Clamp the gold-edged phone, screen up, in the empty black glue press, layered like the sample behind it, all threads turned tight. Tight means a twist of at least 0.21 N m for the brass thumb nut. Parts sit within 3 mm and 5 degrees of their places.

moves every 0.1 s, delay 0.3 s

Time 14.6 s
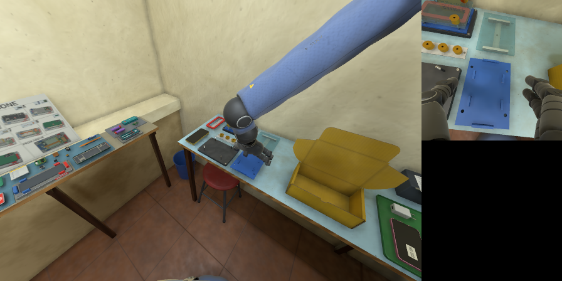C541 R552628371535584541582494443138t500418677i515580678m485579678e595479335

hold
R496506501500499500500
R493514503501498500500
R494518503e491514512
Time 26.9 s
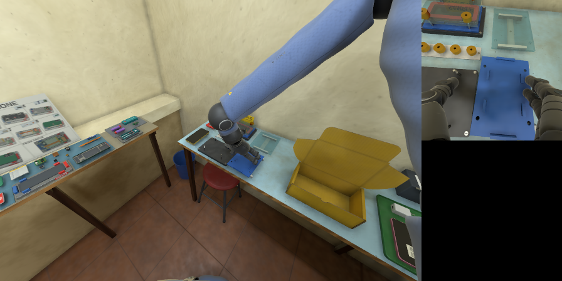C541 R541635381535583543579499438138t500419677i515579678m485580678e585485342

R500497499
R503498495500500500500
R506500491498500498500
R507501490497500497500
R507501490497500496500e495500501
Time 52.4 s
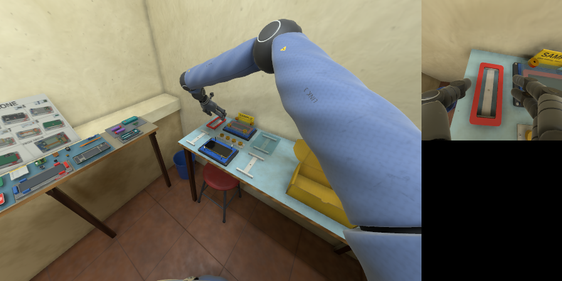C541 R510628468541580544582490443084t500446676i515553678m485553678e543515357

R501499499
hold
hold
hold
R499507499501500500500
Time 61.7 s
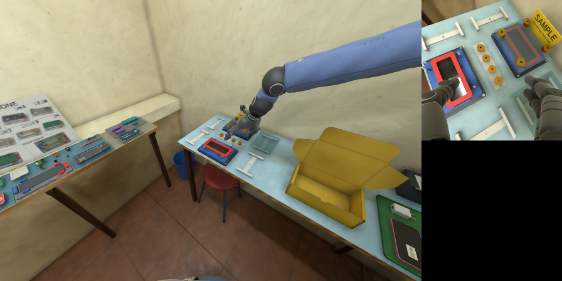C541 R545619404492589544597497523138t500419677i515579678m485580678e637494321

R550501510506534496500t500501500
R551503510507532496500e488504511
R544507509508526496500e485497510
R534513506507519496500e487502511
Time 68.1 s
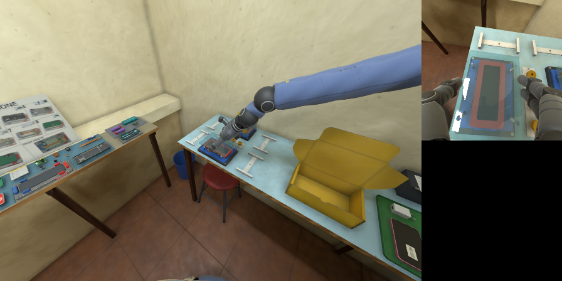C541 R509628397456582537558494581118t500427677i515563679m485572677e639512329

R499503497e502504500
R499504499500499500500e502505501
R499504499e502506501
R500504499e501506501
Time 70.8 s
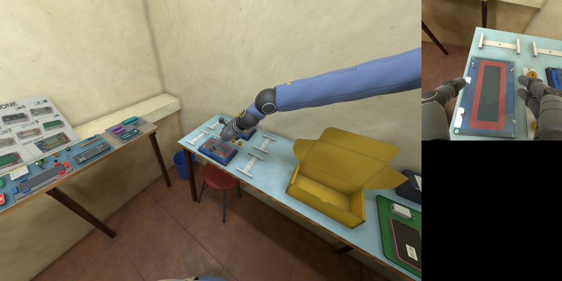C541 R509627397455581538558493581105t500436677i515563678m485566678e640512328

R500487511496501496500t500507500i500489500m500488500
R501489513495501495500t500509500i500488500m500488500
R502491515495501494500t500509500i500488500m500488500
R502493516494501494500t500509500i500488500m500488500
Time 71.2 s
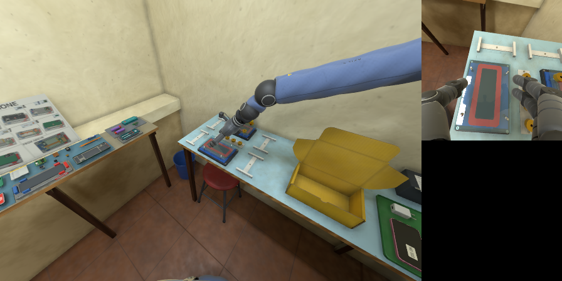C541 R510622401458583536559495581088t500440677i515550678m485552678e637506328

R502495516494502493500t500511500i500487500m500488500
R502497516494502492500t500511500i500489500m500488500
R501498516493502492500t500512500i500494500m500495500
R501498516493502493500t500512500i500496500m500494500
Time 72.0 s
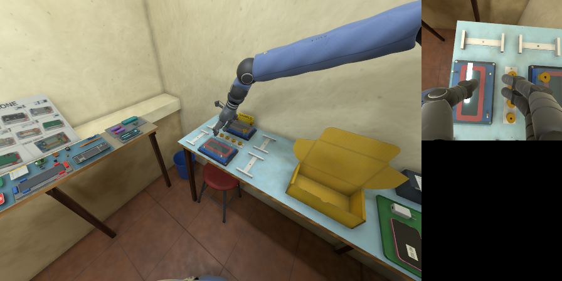C541 R513619414476595520561499579041t500466677i515529678m485530678e615497336

R502499515494502493500i500501500
R502500515495502493500
R502502514495502493500
R500503513496501494500
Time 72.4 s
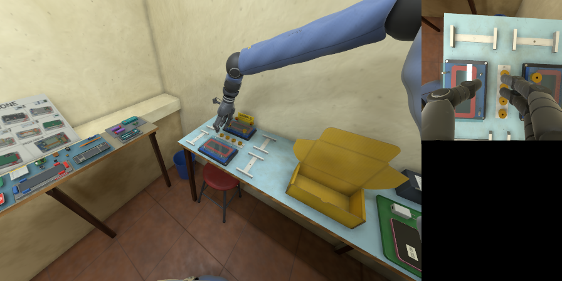C541 R515619421487599510563500578035t500470677i515527678m485528678e601494342

R501504511497501495500
R501505510497501496500
R501507508497501496500
R500508506498500497500
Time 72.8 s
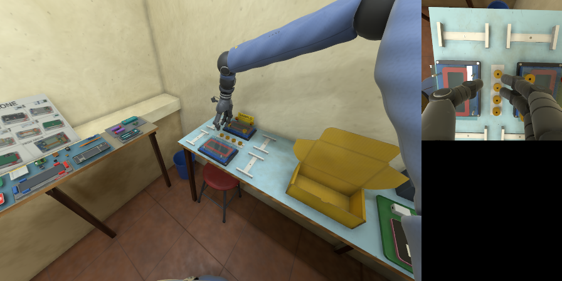C541 R517621427495600504565500576035t500471677i515528678m485528678e589495346

R499507504499500498500
R500508502
R500508501
R500508500
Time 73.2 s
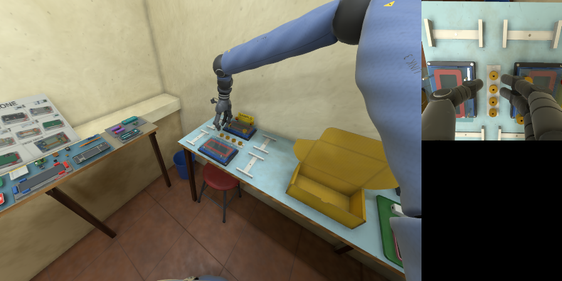C541 R517625430499600500565501576035t500471677i515528678m485528678e582497349

R499507499
R499506499
R499505499
R499504499
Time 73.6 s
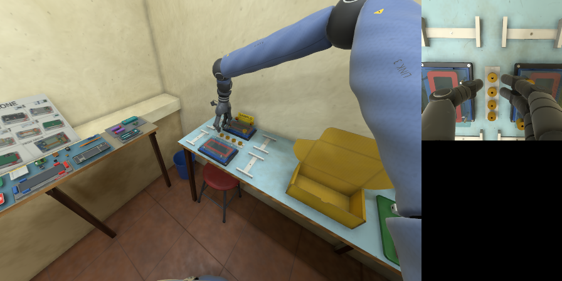C541 R517629431499600500565501576035t500471677i515528678m485528678e582500350

R499503499
R499503499
hold
hold
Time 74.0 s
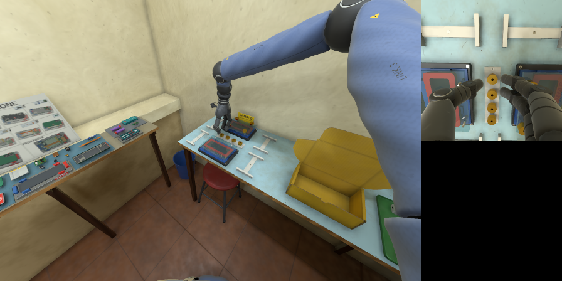C541 R517631431500600500565500576035t500471677i515528678m485528678e582501351

hold
hold
R499508499
R499517499
R499519499
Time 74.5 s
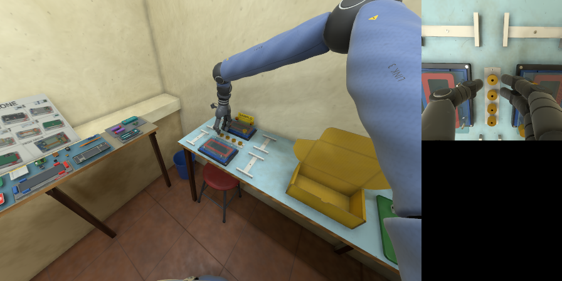C541 R517632431500600500565500576035t500471677i515528678m485528678e582502351

R499514500
R499506499
hold
hold
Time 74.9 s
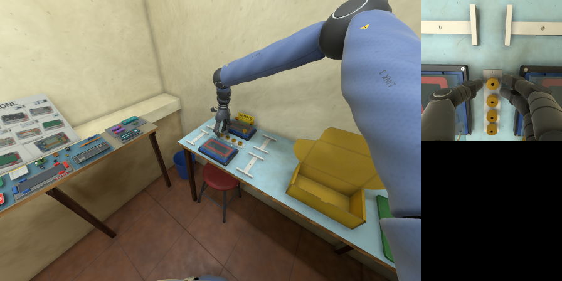C541 R517640431500600500565501576035t500471677i515528678m485528678e582506353

R499499499t500505500i500496500m500495500
Ri500495500
Rt500506500i500495500m500495500
Rt500506500i500495500m500500499
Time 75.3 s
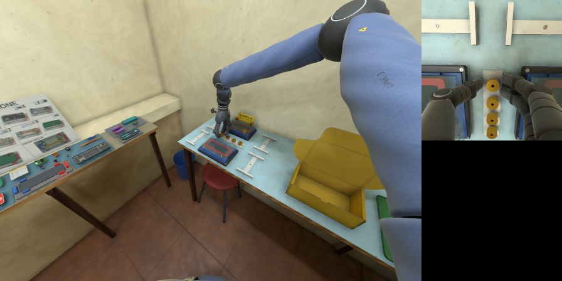C541 R517640431500600500565500576033t500471677i515527678m485527678e582507353

Rt500505500i500500499m500500499
Rt500506500i500500499
Rt500502499i500496499m500496499
Rt500504498i500493499m500493499
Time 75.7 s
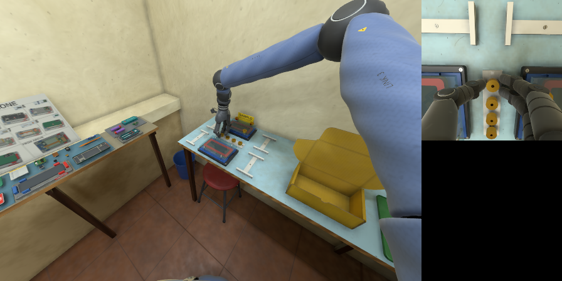C541 R517640431500600500565500576025t500478677i515525679m485526678e582507353

Rt500507497i500491498m500491498
Rt500507497m500491498
hold
hold
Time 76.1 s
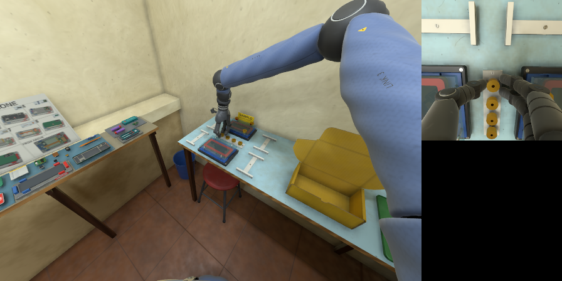C541 R517640431500600500565500576023t500479677i515524679m485526678e582507353

hold
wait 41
R498490499
R498480499500500500500
R499467499500499500500t500506498m500494498
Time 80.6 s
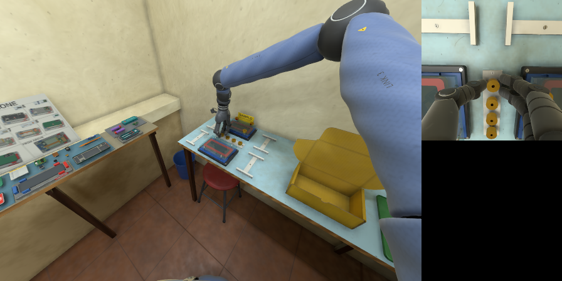C541 R517640431500600500565500576023t500480676i515524679m485526679e582506353

R498459496500497500500
R492462487500495500500
R485471476500494500500
R482485472499494499500
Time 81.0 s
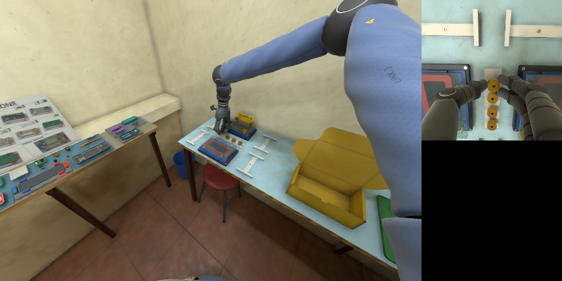C541 R517630431500600500564500577018t500481676i515520677m485523678e582499349

R483494473499494499500
R485499477499496500500
R489499483500498500500
R494499490500499500500
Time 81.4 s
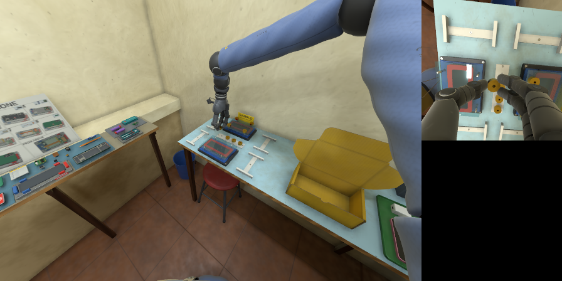C541 R511620421500600500557500582018t500481676i515520677m485522678e582491346

hold
hold
hold
R498500499
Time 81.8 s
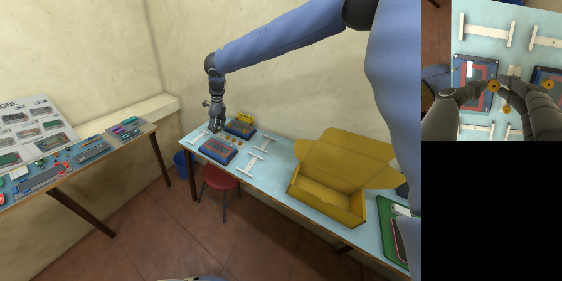C541 R508620415500600500555500584018t500481676i515520677m485522678e582490345

R497501500501500500500
R496503500502500499500
R496503500502500499500
R496503500502500499500
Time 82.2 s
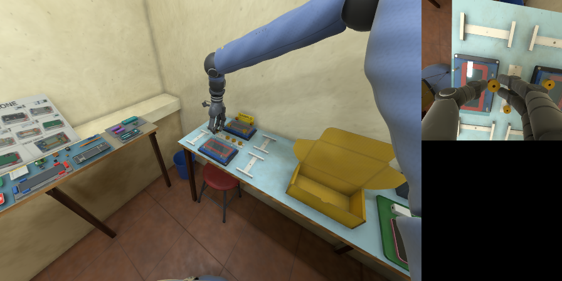C541 R507621415500600500555500584018t500481676i515520677m485522678e582491345

R497503500502500499500
R498504499503500499500
R499504498503500498500
R499504498502500498500
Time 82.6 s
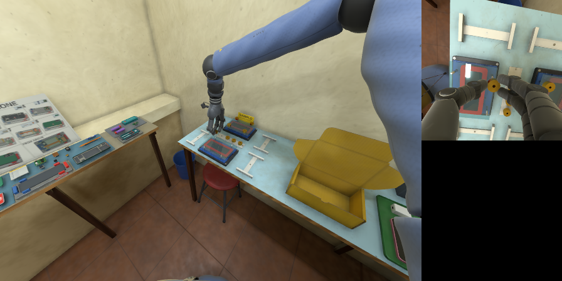C541 R506623416501600503554497584018t500481676i515520677m485522678e581491346

R498504499502500499500
R499504499
R500504499500500500500
R499504499
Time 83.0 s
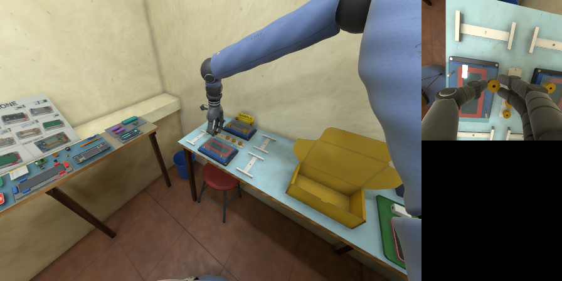C541 R506625415504600506554493584018t500481676i515520677m485522678e580492346

R499504499
R499504499
R499504499
R499504499
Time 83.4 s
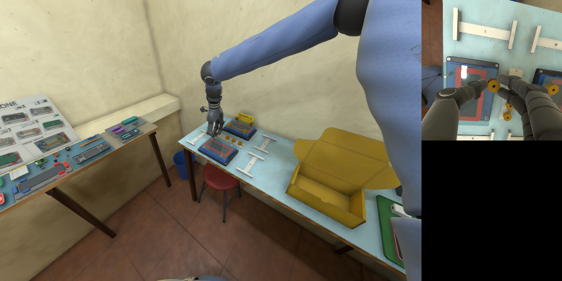C541 R506628415504600507554492584018t500481676i515520677m485522678e580493347

hold
hold
Rt500507497i500498500m500495499
hold
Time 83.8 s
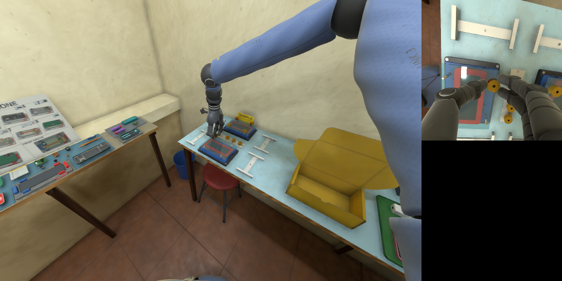C541 R506630415504600507554492584018t500481676i515520677m485522677e580494348

R499499500500507500500
R498500501500527500500
R497500501500544500500
R497500501500552500500e496520510
R498500501500553499500
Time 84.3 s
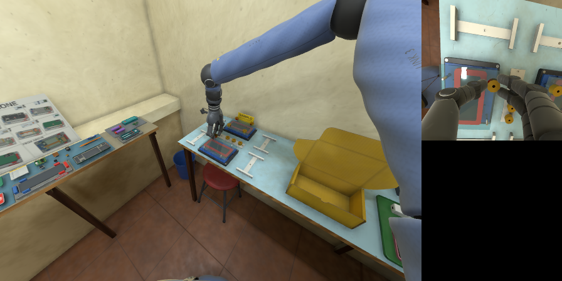C541 R506630416504600506562492578017t500481676i515520677m485522677e580496349

R498499501500553499500
R499500501500553500500
R499500501500553500500
R500499501500553499500
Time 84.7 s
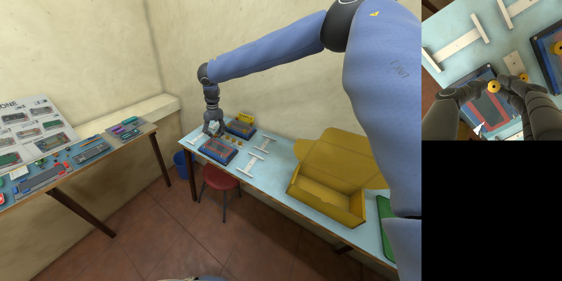C541 R506630416508600501599492512017t500482675i515520678m485523678e579505353

R500499500500553499500
R500499500500551500500e509521505
R500500499500550500500
R501499499500549500500
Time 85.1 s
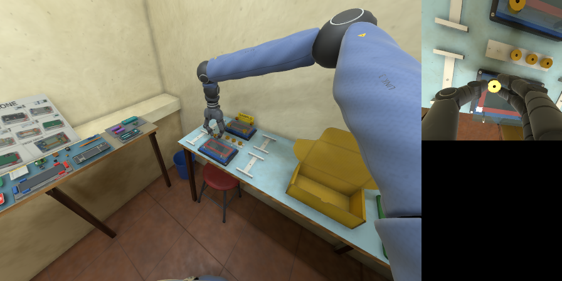C541 R506630417507600495577492437017t500482675i515520678m485523678e582514355

R501499499500549499500
R501499499500548499500t500505499i500496499
R501499498500547500500e514517501
R500500497500547500500
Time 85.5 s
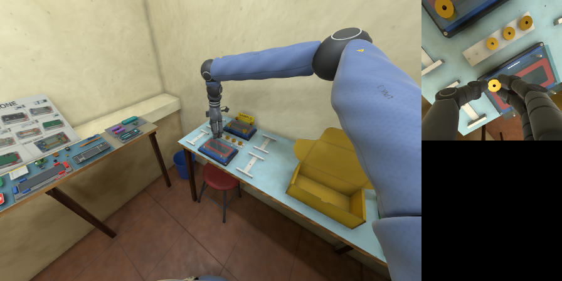C541 R507630418501600492513492401016t500482675i515520678m485521677e588522357

R500499497500546500500
R500499497500546500500
R499500497500544500500
R499500497500542500500e511513499
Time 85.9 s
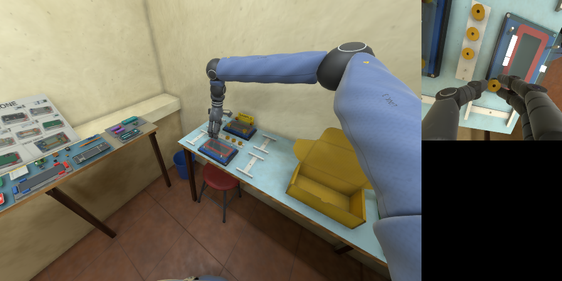C541 R507630417496600493444492417016t500482676i515520678m485520677e595529356

R499500497500541500500e508498497
R498499497500541500500e505497498
R498499497500543500500
R498500497500544500500e506511500
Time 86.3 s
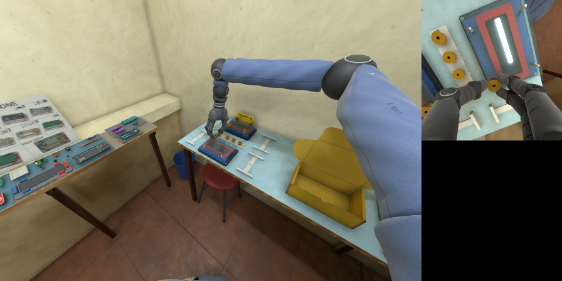C541 R508630417493600497405492469016t500482676i515520678m485520677e601532355

R497500497500542500500e502499499
R497499497500541500500e499493499
R496499497500540500500
R496500498501540500500e498506502
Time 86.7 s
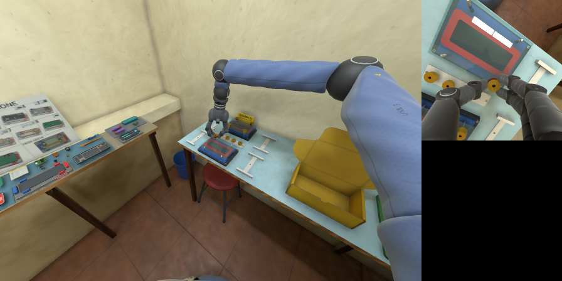C541 R508630416492600502406492533016t500481676i515519678m485520677e603533354

R496499498501541500500e494494501
R496499498500543500500i500498499m500498500e492491501
R496499499500544500500e491501503
R496499499500542500500t500505498m500498499e491506504
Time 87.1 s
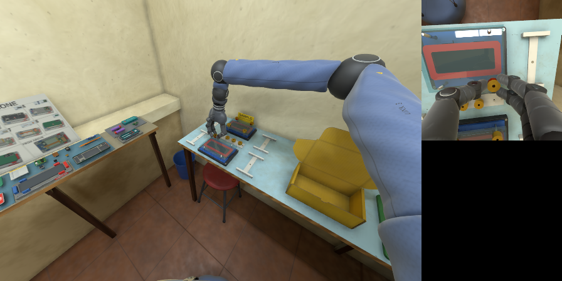C541 R507630415495600506442492581016t500481676i515519678m485520677e602531354

R497499500500526500500t500502500i500499500m500499500e492501503
Rt500499500i500501500m500500499
R498498499501498500500t500497500i500502500m500502500e497495500
R498498499501492500500t500496500i500504500m500503500
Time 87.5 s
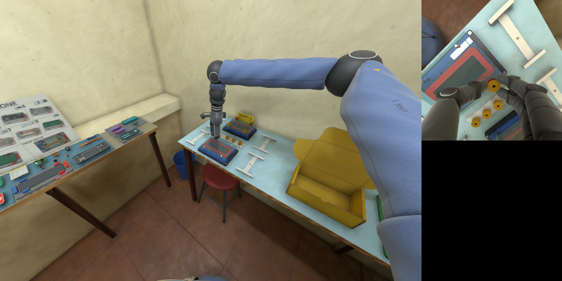C541 R507630415499600507500493600016t500482676i515519678m485521677e599530355

R499498500499477500500i500504500m500504500
R501499500498463499500
R501499500498456499500e499490498
R500498501498454499500t500498500m500499500
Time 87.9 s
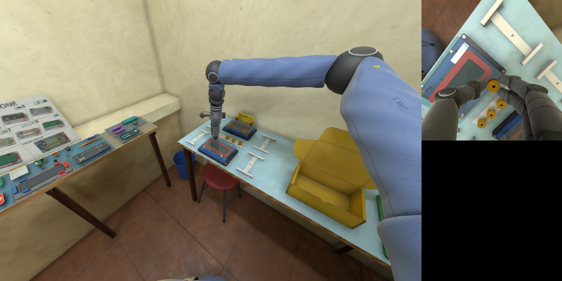C541 R506630415499600508494492600022t500478676i515522678m485523677e599528355

R500498501499453499500t500497500
R500499501499453499500m500499500
R501499501499453498500e488486500
R499498501499453498500m500501500
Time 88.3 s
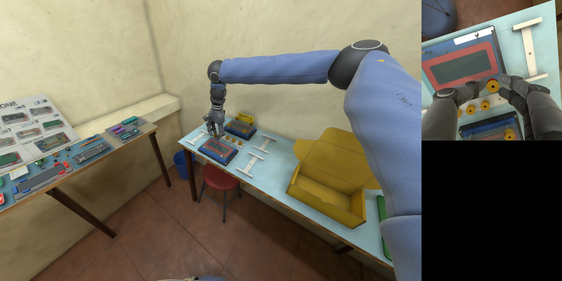C541 R507630416497600503433496574025t500476676i515524678m485525677e598524354

R497497500500452498500m500501500
R498498500500452498500i500501500m500501501e486483498
R499498501500451499500
R499499500500451500500
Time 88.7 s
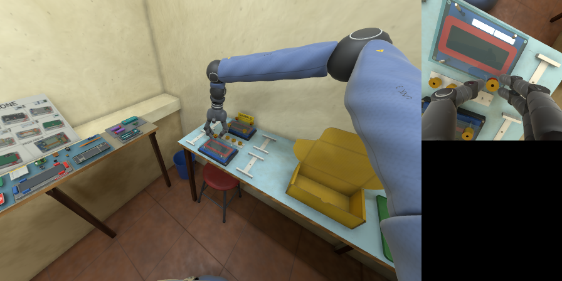C541 R507630416498600500401498512027t500474676i515524678m485524677e593517354

R499499500501451500500e491486497
R499498500501451500500
R498498499500452500500
R498499499500451500500e487484497
